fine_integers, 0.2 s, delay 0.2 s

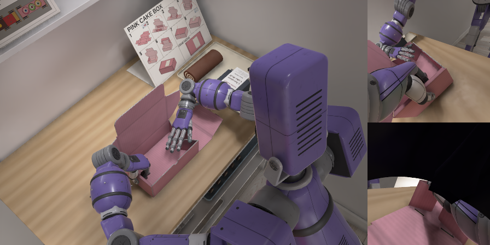R 495 -105 12, -34 39 -86, -22 85 48, 30, tips 57 104 74, 27 144 97, 4 154 102, -18 145 97. L 514 129 48, 2 11 -99, 22 97 12, 4, tips 17 -34 125, 22 -54 125, 6 -52 123, -10 -43 56. Base. Camera 0 474 1178, 39 -45 -80, -78 -63 -2
49462,-10546,1175,4324,-27428,-6555,2991,5682,10364,7406,2669,14354,9673,432,15358,10200,-1819,14503,9715,51379,12943,4801,3561,31105,1825,417,1653,-3380,12466,2232,-5440,12460,594,-5154,12301,-1013,-4290,5557,0,0,0

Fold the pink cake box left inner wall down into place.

48681,-10098,2094,4320,-27532,-6376,3260,5352,10104,8064,2665,14352,9675,431,15393,10168,-1829,14495,9726,51369,12842,4289,3741,31169,1875,25,1653,-5380,11766,2164,-4755,12224,594,-4854,12201,-1021,-4271,5614,3,-2,-1
